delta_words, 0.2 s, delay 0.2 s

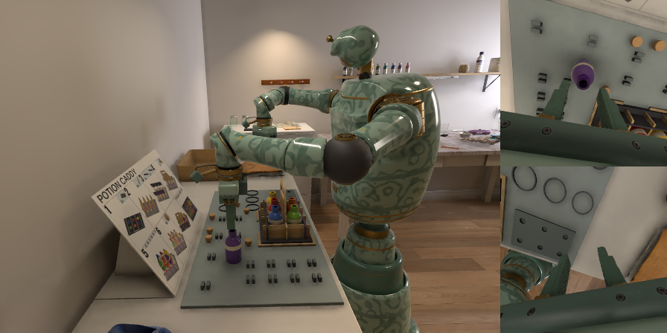R 55 312 1182, 1 100 0, -58 1 81, 42. L -59 362 681, 0 100 0, 0 0 100, 42. Base. Camera 496, -1 30 95, 100 3 0

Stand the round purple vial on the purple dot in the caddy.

R right 0 tipaway 0 L down 20 B500500500
